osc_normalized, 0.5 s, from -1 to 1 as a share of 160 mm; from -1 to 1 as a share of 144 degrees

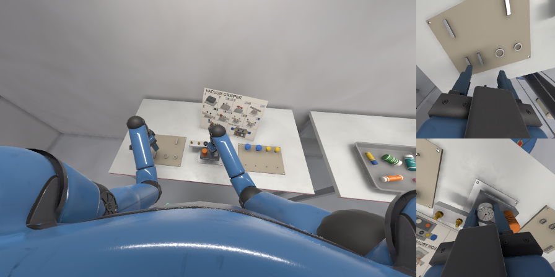R 466 -1 114, 0 0 -100, -62 78 0, 37. L 457 384 143, 0 0 -100, -50 -87 0, 59. Base. Head 6 59. Camera 97 7 894, 51 5 -86, 10 -99 0

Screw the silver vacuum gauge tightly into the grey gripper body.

[0.004, -0.002, 0.002, 0.000, 0.000, 0.042, 0.06, 0.000, 0.000, 0.000, 0.000, 0.000, 0.000, -0.25, 0.000, 0.000, 0.000, 0.000, 0.000]
